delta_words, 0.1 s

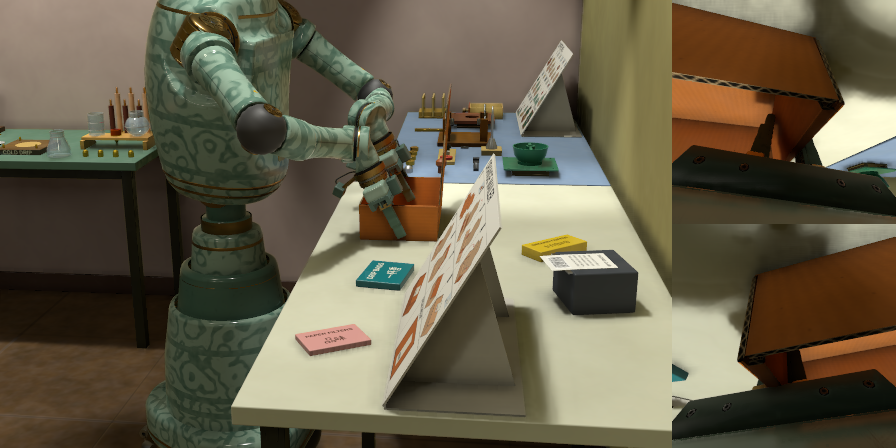R 125 589 1857, 44 89 -7, 15 1 99, 9. L 165 571 2094, 48 88 1, 15 -9 98, 26. Base. Camera 610, -1 29 96, 100 2 0

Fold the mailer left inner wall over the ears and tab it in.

R right 1 up 1 away 2 tipright 2 close 9 L down 7 away 5 ccw 1 tipleft 1 close 10 B500500500
